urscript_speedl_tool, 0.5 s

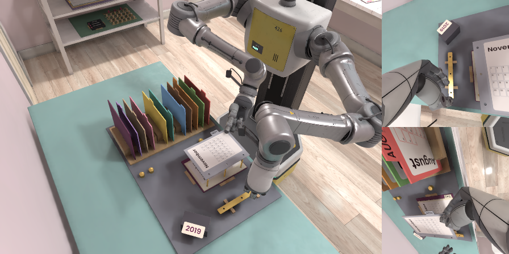R 132 760 660, -39 11 -91, -5 99 14, 0, tips 18 46 133, 18 58 135, 7 48 68, -11 47 60. L 203 759 471, 24 83 50, 34 -56 76, 32, tips 15 -27 134, 25 -75 135, 7 -75 135, -11 -44 71. Base. Camera 853, 0 75 67, 100 -1 0

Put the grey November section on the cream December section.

speedl(in_tool([-0.007, 0.015, 0.000, -0.01, 0.03, 0.04]), a=5) # right
rq_move(255) # right
set_thumb([-0.002, 0.000, 0.000]) # right
set_index([0.000, 0.000, 0.000]) # right
set_middle([0.000, 0.000, 0.000]) # right
set_ring([0.000, 0.000, 0.000]) # right
speedl(in_tool([0.000, 0.000, 0.000, 0.00, 0.00, 0.00]), a=5) # left
rq_move(175) # left
set_thumb([0.000, 0.000, 0.000]) # left
set_index([0.000, 0.000, 0.000]) # left
set_middle([0.000, 0.000, 0.000]) # left
set_ring([0.000, 0.000, 0.000]) # left
set_base([0.000, 0.000, 0.000])
